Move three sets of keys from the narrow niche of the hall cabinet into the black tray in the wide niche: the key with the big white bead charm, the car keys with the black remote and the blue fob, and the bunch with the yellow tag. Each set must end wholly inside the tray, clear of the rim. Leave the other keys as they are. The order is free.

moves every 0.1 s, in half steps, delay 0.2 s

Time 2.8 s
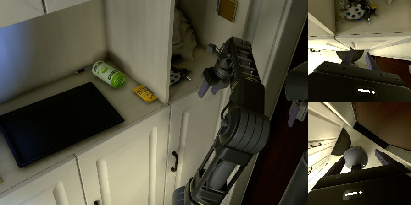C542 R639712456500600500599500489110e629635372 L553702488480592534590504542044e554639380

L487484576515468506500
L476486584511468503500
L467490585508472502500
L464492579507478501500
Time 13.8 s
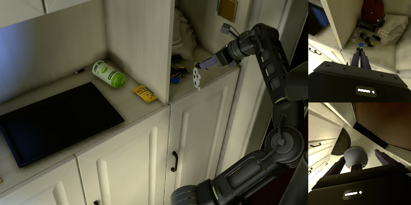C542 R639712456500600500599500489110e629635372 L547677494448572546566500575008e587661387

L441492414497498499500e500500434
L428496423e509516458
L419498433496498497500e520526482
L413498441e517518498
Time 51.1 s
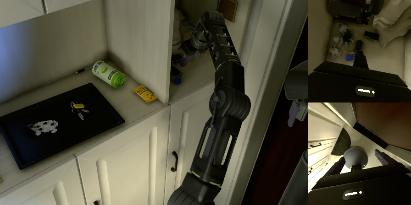C542 R639712456500600500599500489110e629635372 L532702530471590534583505556000e556660424

L506506490485524522500
L504508491485526522500
L503506489484526520500
L504506491484524520500
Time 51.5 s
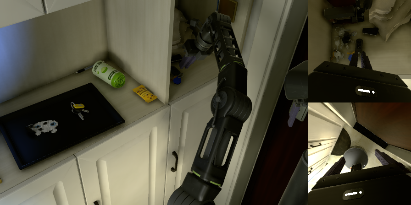C542 R639712456500600500599500489110e629635372 L534703529463588530589524539013e558662426

L505506493484524520500
L504506491484526520500
L504506491484526520500
L504504491485524522500
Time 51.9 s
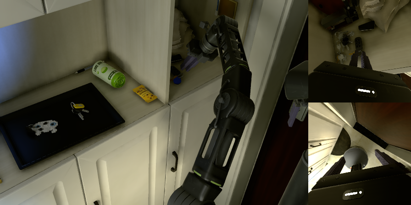C542 R639712456500600500599500489110e629635372 L535705527455585527589542517013e561664426

L502504492485524522500
L503506494486526519500
L505506493486526519500
L504504491484524520500
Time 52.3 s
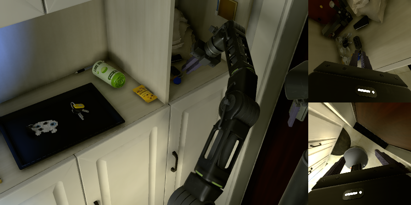C542 R639712456500600500599500489110e629635372 L536706526447581526582556493013e564665425

L503504494486522519500
L498508496490516515500
L495510498493510508500
L488512502497504504500
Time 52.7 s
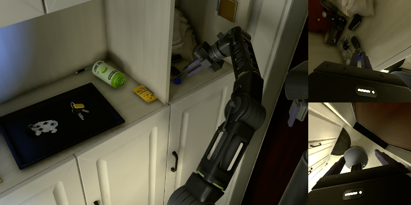C542 R639712456500600500599500489110e629635372 L537708525440575527570566473013e568666423

L484516504
L486516503
L489514504e505510504
L492508502
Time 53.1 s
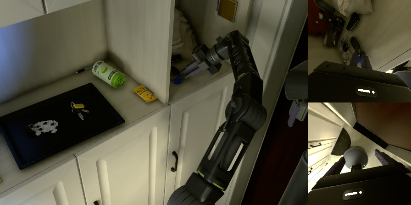C542 R639712456500600500599500489110e629635372 L534711526439574528568567469013e569666423

hold
hold
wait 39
L498498496500502500497
L498498496500502500497
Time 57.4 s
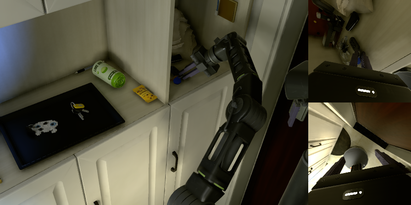C542 R639712456500600500599500489110e629635372 L533713527439574528568567469013e569668423

hold
hold
L499498498500498500497
hold
hold
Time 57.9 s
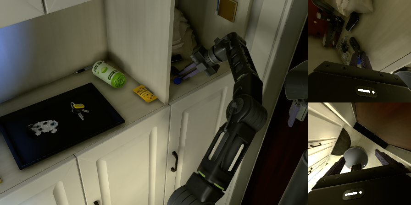C542 R639712456500600500599500489110e629635372 L533713527439574528567567469013e569667423

hold
L499500498500500500497
L499500498500500500497
hold
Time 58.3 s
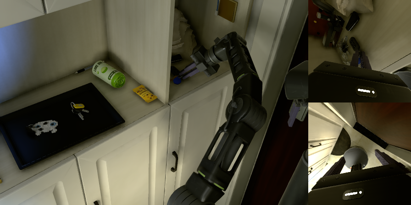C542 R639712456500600500599500489110e629635372 L533713527439574528568567469010e569667424

L498498496500500500497
hold
hold
hold
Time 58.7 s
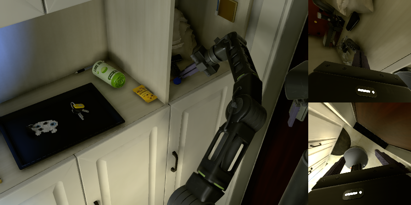C542 R639712456500600500599500489110e629635372 L533712527439574528567567469003e569668424

L501486497502504499500
L504472498502506499506
L505456497500508500500
L504450495500510500500
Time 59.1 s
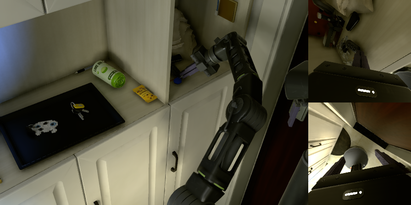C542 R639712456500600500599500489110e629635372 L533712527439574529567567468003e569667423

L509442491500514500500
L514434483500516500500
L519426476500516500500
L520426475500518500500
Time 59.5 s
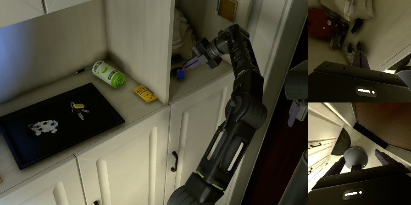C542 R639712456500600500599500489110e629635372 L535701526442574534564567463003e567662419

L516440480500516500500
L510458485501510502500
L504478491
hold
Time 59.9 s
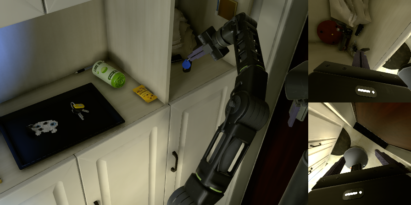C542 R639712456500600500599500489110e629635372 L539686522447575541559567455003e565654412

L499498498500500500500
hold
hold
hold
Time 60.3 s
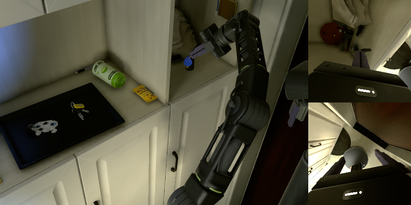C542 R639712456500600500599500489110e629635372 L540683521447574542558567454003e565653411

hold
hold
hold
hold
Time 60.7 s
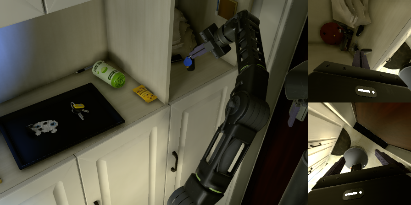C542 R639712456500600500599500489110e629635372 L540684521448574542558567454003e564653411

hold
hold
hold
hold
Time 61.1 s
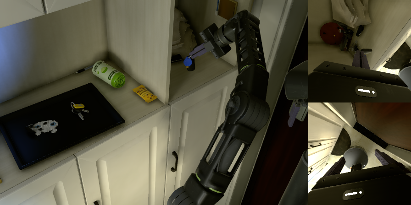C542 R639712456500600500599500489110e629635372 L540684521448574542558567454003e564653411

hold
hold
hold
hold
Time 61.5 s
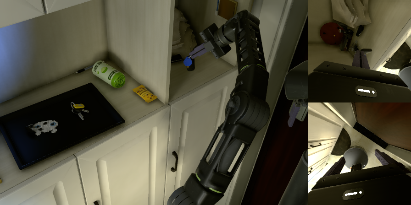C542 R639712456500600500599500489110e629635372 L540684521448574542558567454003e565653411

hold
hold
hold
hold
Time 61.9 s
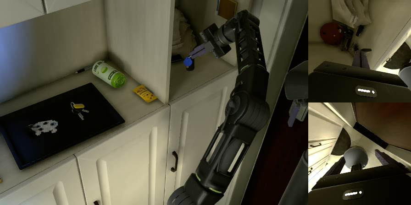C542 R639712456500600500599500489110e629635372 L540684521448574542558567454003e565653411

hold
hold
hold
hold
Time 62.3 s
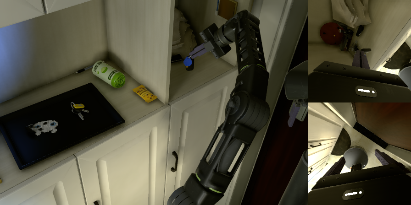C542 R639712456500600500599500489110e629635372 L540684521448574542558567454003e565653411

hold
hold
hold
hold
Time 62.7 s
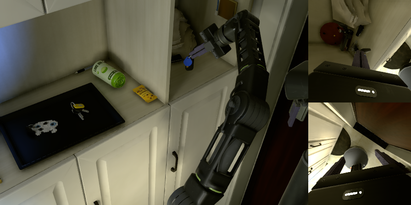C542 R639712456500600500599500489110e629635372 L540684521448574542558567454003e565653411

hold
hold
hold
hold
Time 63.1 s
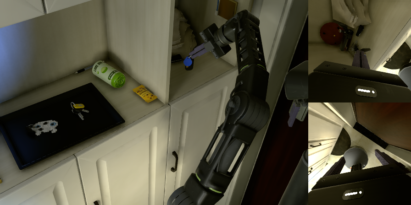C542 R639712456500600500599500489110e629635372 L540684521448574542558567454003e565653411

hold
hold
hold
hold
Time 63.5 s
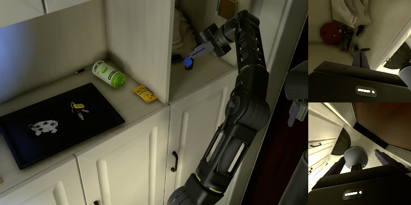C542 R639712456500600500599500489110e629635372 L540684521448574542558567454003e565653411

hold
hold
hold
hold
